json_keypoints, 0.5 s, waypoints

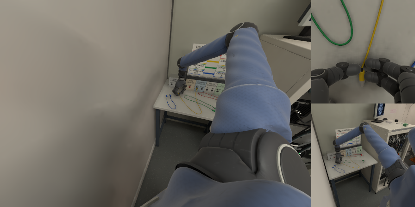R 687 -830 6, 0 0 -100, 22 97 0, 6, tips 0 -16 159, 15 13 160, -15 13 160. Base. Head -39 40. Camera 122 -63 662, 60 -47 -65, -62 -78 0
{"arm": {"points": [686.2, -829.8, 126.0, 683.8, -842.5, 5.9, 689.6, -817.0, 6.0], "thumb": [0.0, -15.8, 159.2], "index": [15.2, 12.9, 160.3], "middle": [-15.2, 12.9, 160.0]}, "base": [0.0, 0.0, 0.000], "head": [-0.672, 0.700]}

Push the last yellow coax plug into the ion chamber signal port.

{"arm": {"points": [686.0, -829.7, 126.1, 684.1, -840.0, 6.1, 688.8, -819.4, 6.1], "thumb": [0.0, -15.3, 158.3], "index": [15.2, 4.5, 160.2], "middle": [-15.2, 10.9, 160.0]}, "base": [0.2, -0.1, 0.000], "head": [-0.664, 0.701]}
